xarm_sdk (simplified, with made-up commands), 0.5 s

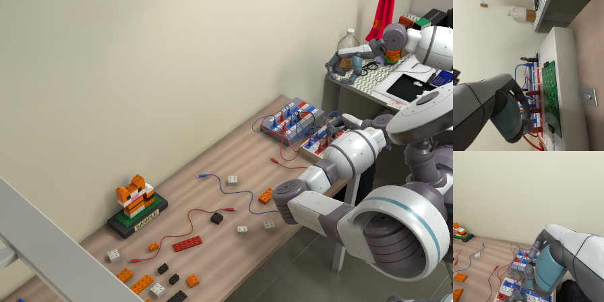R 635 -402 271, 0 57 -82, 100 1 0, 7, tips 24 39 134, 26 77 135, 9 54 93. L 601 -316 73, 57 57 -59, -75 66 -9, 0, tips 23 -48 133, 27 -67 136, 9 -55 81. Camera -244 1157 1560, 50 -54 -68, -74 -67 -1
right.set_servo_cartesian([634.9, -402.4, 271.1, 179.8, -34.9, 90.7])
right.set_gripper_position(48)
right.move_thumb(23.8, 38.7, 133.7)
right.move_index(26.3, 77.4, 135.2)
right.move_middle(8.6, 54.3, 92.7)
left.set_servo_cartesian([601.0, -316.5, 73.3, -171.0, 53.6, -124.0])
left.set_gripper_position(0)
left.move_thumb(23.2, -48.1, 133.3)
left.move_index(27.4, -67.1, 135.9)
left.move_middle(8.9, -55.4, 81.0)

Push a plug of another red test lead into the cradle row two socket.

right.set_servo_cartesian([635.0, -402.2, 271.8, 179.8, -34.9, 90.7])
right.set_gripper_position(50)
right.move_thumb(23.7, 38.5, 133.7)
right.move_index(26.1, 77.2, 135.2)
right.move_middle(8.6, 54.4, 92.9)
left.set_servo_cartesian([600.8, -315.3, 72.8, -171.1, 54.1, -124.1])
left.set_gripper_position(56)
left.move_thumb(23.9, -38.8, 132.8)
left.move_index(26.4, -78.2, 135.1)
left.move_middle(8.9, -54.5, 91.4)
